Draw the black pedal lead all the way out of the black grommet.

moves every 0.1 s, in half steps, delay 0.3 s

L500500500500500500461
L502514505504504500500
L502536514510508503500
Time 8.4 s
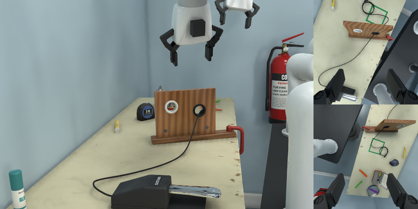C513 R575506582485597481402483489089e681486591 L525528490501594534598491520089e596478390

L505566525520514505500
L505586534528520507500
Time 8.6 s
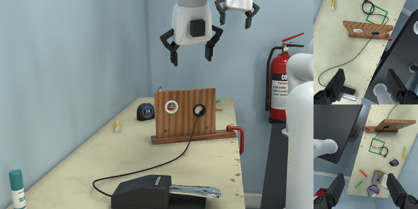C513 R575506582485597481402483489089e681486591 L525528490501594534598491520085e596478390

L508600538532524507500
L507606539532524507500
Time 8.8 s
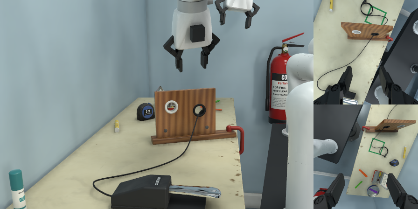C513 R575506582485597481402483489089e681486591 L525532492502593538598491517052e595479390

L510604538532524507500
L508604538534524508500
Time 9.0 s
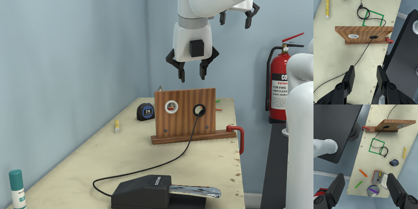C513 R575506582485597481402483489089e681486591 L526540496503589546599492509050e594479388

L508592533530520508500
L505574525523514507500
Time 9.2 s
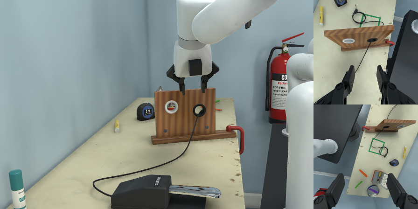C513 R575506582485597481402483489089e681486591 L526550500505584555600494500050e590479387

L503546517515508505500
L501524507508504502500
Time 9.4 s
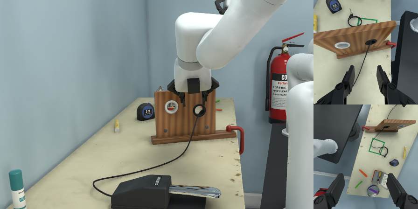C513 R575506582485597481402483489089e681486591 L527560503509578563599496491050e583478387

hold
L500500500
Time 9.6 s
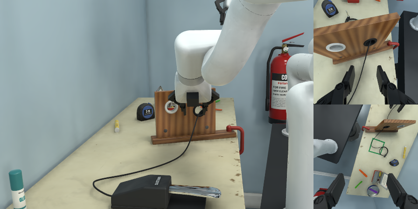C513 R575506582485597481402483489089e681486591 L528566506510573567599499486050e574478388

hold
L501502503500496500500
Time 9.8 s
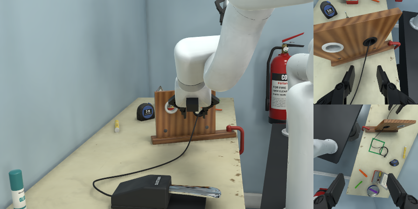C513 R575506582485597481402483489089e681486591 L528568506511572569599500485050e570478388

L504508515500486500500
L510516530500476500500
L511522537499468502500
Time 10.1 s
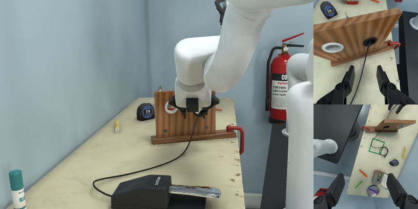C513 R575506582485597481402483489089e681486591 L528568506511572569599500485050e570479388

L510526538501464503500
L507528535501468503500
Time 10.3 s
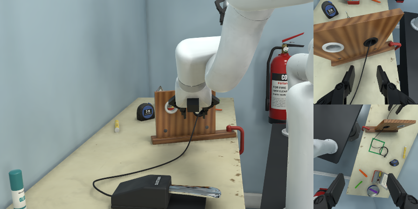C513 R575506582485597481402483489089e681486591 L528569507508572569599499488050e569478389

L505532534500476500500
L502534528
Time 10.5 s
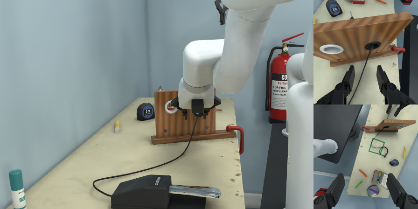C513 R575506582485597481402483489089e681486591 L529571511499572569600500501050e562477395

L499534524499494502500
L498522513
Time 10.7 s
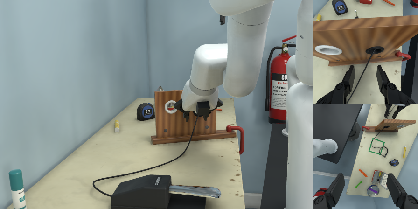C513 R575506582485597481402483489089e681486591 L530573514494572569600500509050e557478397

L499508506
hold
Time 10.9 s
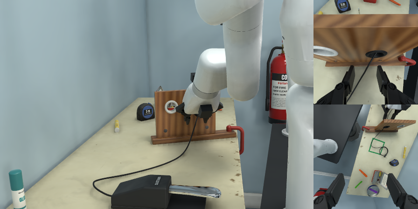C513 R575506582485597481402483489089e681486591 L530576517491572569599500514050e549479403

hold
L500500500500500500460
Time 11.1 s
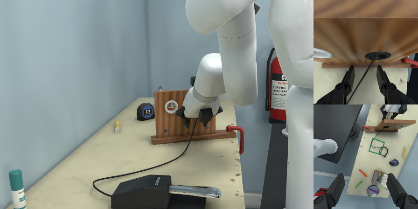C513 R575506582485597481402483489089e681486591 L530579519489572568599500515050e544481406

L500500500500500500460
L500500500500500500460
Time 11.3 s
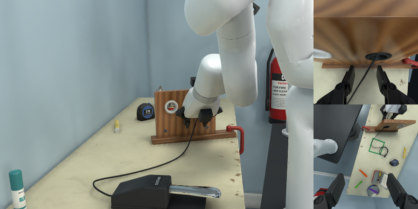C513 R575506582485597481402483489089e681486591 L530579519489572569599501515050e544481406

L500500500500500500461
hold
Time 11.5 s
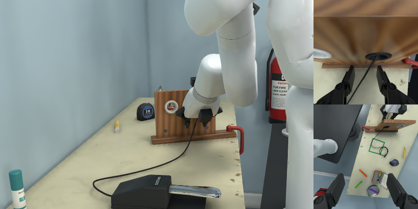C513 R575506582485597481402483489089e681486591 L530579519489572569599501515050e544481406

hold
hold
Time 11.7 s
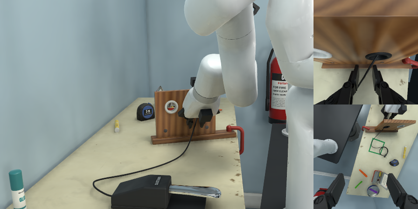C513 R575506582485597481402483489089e681486591 L530579519489572569599501515021e544481406

L488498487500502500500
L473496469500504500500
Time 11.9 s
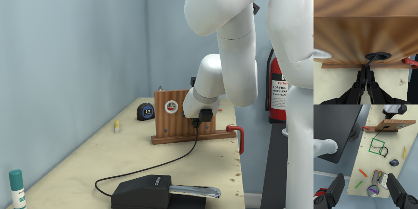C513 R575506582485597481402483489089e681486591 L530579519489572569599500515003e544481406

L455496446498508499500
L443494431496512498500
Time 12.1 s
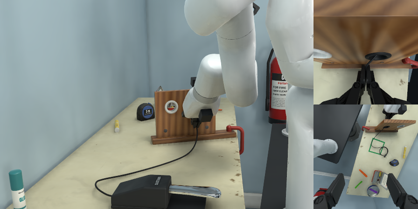C513 R575506582485597481402483489089e681486591 L530579519489572569599501515003e544481405

L435492420496514498500
L432492417496514498500
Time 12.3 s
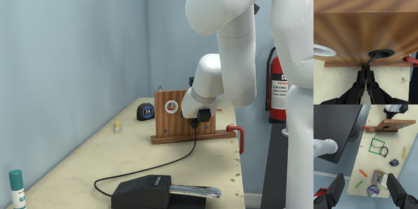C513 R575506582485597481402483489089e681486591 L528579516490572569599501514003e546481403

L430492416496514498500
L428494415496514498500
